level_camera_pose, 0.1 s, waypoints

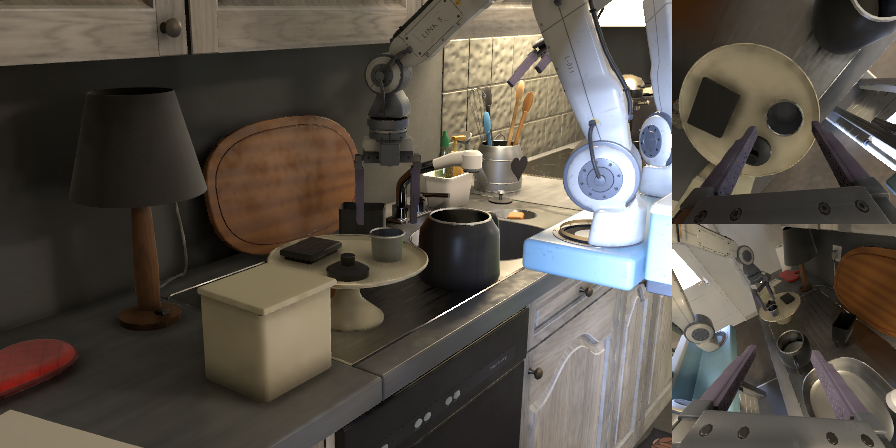R 405 125 1610, -61 54 -57, -43 38 82, 80. L 84 335 1237, 0 100 2, 100 0 3, 80. Camera 521, 0 27 96, 100 1 0
R601531653439554443457538582080 L521584559500600502600500503080

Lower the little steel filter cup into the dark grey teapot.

R601531652 L521585560500600501600500501080
